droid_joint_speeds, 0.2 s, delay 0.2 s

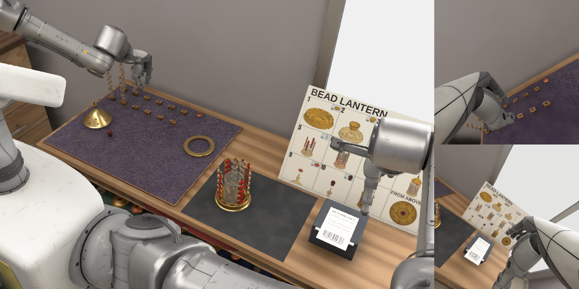R joints 62 121 -61 109 -71 51 -172, 474 -499 322, 0 0 -100, 100 0 0, 104, tips 9 -10 133, 25 112 135, 6 113 135, -11 113 131. L joints 105 66 -122 110 53 -44 95, 715 273 171, 2 1 -100, -99 -11 -2, 10, tips 16 -32 134, 17 -69 135, 7 -47 80, -11 -44 71. Torso joints 679. Base. Camera -176 -509 939, 65 37 -67, 50 -86 2

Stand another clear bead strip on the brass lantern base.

[0.00, 0.00, 0.00, 0.00, 0.00, 0.00, 0.00, 0.00, 0.000, 0.000, 0.000, 0.000, 0.000, 0.000, 0.000, 0.000, 0.000, 0.000, 0.000, 0.000, -0.10, 0.14, -0.02, -0.58, 0.90, 0.47, -1.34, 0.91, 0.000, 0.000, 0.000, 0.000, 0.000, 0.000, 0.000, 0.000, 0.000, 0.000, 0.000, 0.000, -0.001, 0.000, 0.000, 0.00]
